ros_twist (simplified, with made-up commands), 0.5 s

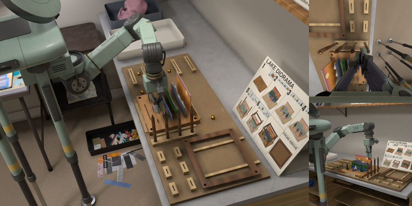R 482 -341 221, 0 -1 -100, -99 14 0, 2. Base. Camera 117 -1370 1126, 25 73 -63, 92 -39 -9

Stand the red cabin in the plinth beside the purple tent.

twist: {linear: {x: 0.048, y: 0.161, z: -0.148}, angular: {x: 0.00, y: 0.00, z: 0.00}}
gripper: {position: 0.000}
cmd_vel: {linear: {x: 0.000, y: 0.000}, angular: {z: 0.000}}
